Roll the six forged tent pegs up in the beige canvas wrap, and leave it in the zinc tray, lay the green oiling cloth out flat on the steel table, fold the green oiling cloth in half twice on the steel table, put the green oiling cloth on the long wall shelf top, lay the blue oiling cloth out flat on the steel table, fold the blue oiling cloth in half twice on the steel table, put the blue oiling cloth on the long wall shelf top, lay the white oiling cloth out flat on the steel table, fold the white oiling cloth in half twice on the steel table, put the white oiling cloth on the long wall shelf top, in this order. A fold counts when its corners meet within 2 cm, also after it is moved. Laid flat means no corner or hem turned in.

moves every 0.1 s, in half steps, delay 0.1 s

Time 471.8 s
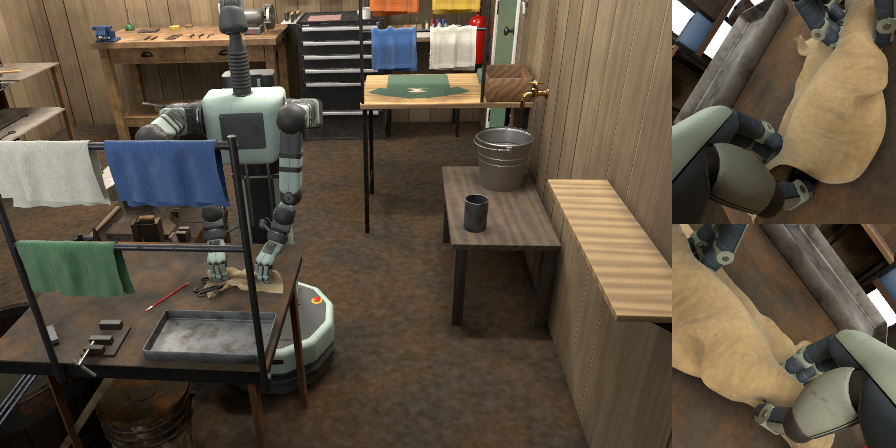C528 R404745626509600499505498400017t513524604i517553606m503553605r490554602e359641651 L435745623493600501548502588017t512475605i517447605m504447605r490447602e463630652

Ri501504500
Lm500499500
Rt500498500i500504500m500502500r500502500 Lt500502500i500498500m500498500r500498500
Rt500497500i500505500m500503500r500503500 Lt500503500i500497500m500497500r500497500
Ri500505500m500502500
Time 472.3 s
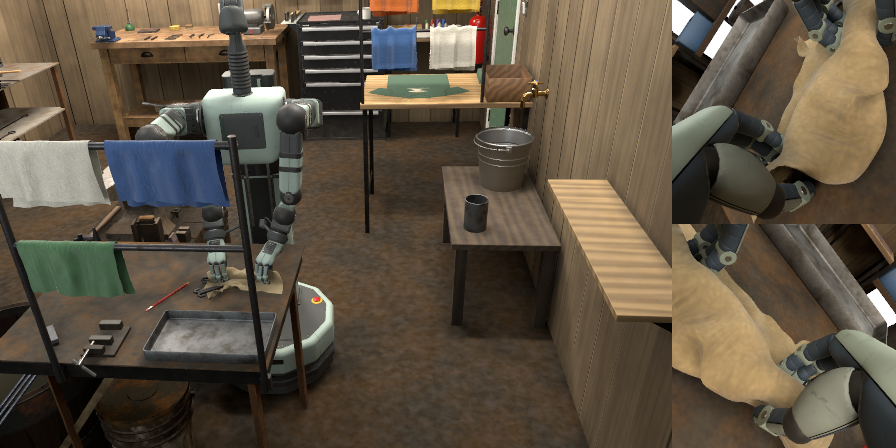C528 R404745626509600499505498400023t512522605i518557605m503557605r490557602e359641651 L435745623493600501548502588022t512478605i518443605m503443605r490443602e463630652

Lm500499500
Rt500498500i500505500m500502500r500502500 Lt500502500i500498500m500498500r500498500
Rt500497500i499505500m500503500r500503500 Lt500503500i500497500m500497500r500497500
Ri499505500 Lm500498500r500498500
hold
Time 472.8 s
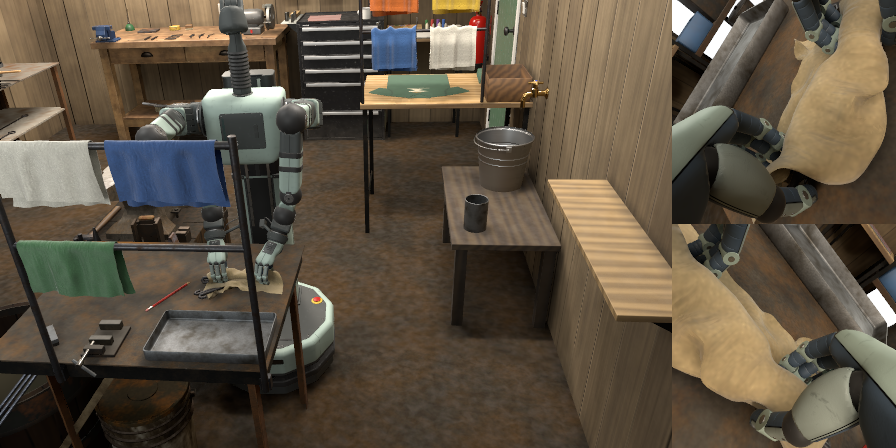C528 R404745626509600499505498400030t512519605i518562605m503560605r489560602e359641651 L435745623493600501548502588029t512481605i518440605m503440605r489439602e463630652

Rt500497500i500504500m500502500r500502500 Lt501502500i500498500m500498500r500498500
Ri500504500m500503500r500502500 Lt501503500i500498500m500497500r500497500
Rm500502500r500502500 Li500498500
Ri501503501 Lt500502500
Rt501497500i501504501m500502500r500503500 Lt500502500i500498500m500498500r500498500
